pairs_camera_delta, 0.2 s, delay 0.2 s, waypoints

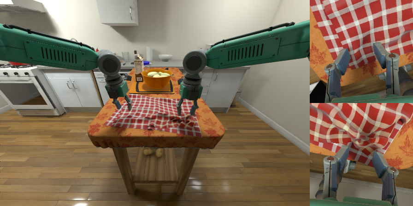R 138 42 463, 0 85 53, 100 -1 2, 45. L -149 20 502, 7 74 66, 98 9 -19, 45. Base. Head 0 32. Camera 1255, 0 -85 -53

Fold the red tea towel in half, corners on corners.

R: position x=+2 y=+7 z=-12 rotation rx=-0.5 ry=+5.5 rz=+3.4 | L: position x=-21 y=+19 z=-30 rotation rx=-9.9 ry=-7.3 rz=-0.5 | base forward=+1 left=+0 turn_left=+0.0 | head pan=+0.1 tilt=+0.0
